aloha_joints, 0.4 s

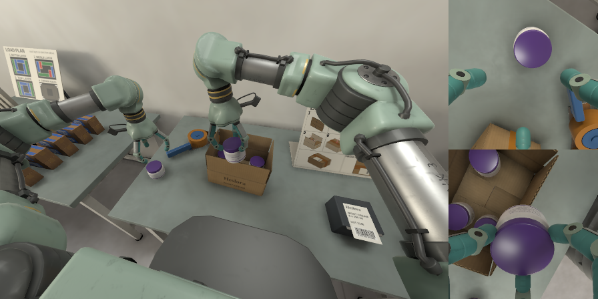R joints 105 -8 -88 74 155 -137 -42, 447 83 267, -2 -23 -97, -100 6 1, 59, tips 0 -39 146, 32 18 146, -32 18 146. L joints 91 69 -87 108 130 -115 -42, 434 400 165, -1 0 -100, 49 87 -1, 86, tips 0 51 146, 44 -25 147, -44 -25 147. Torso joints 315. Base. Head 14 45. Camera 104 24 591, 68 17 -71, 25 -97 0
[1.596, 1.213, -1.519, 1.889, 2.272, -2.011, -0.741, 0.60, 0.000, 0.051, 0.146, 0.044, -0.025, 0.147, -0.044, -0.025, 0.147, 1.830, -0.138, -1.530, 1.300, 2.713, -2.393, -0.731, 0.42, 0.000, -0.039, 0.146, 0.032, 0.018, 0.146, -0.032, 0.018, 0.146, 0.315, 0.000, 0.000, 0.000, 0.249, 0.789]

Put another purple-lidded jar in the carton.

[1.461, 1.256, -1.550, 1.833, 2.076, -1.802, -0.568, 0.61, 0.000, 0.051, 0.146, 0.044, -0.025, 0.147, -0.045, -0.026, 0.147, 1.823, -0.100, -1.592, 1.205, 2.691, -2.416, -0.833, 0.31, 0.000, -0.031, 0.144, 0.021, 0.012, 0.143, -0.022, 0.012, 0.143, 0.315, 0.000, 0.000, 0.000, 0.249, 0.789]
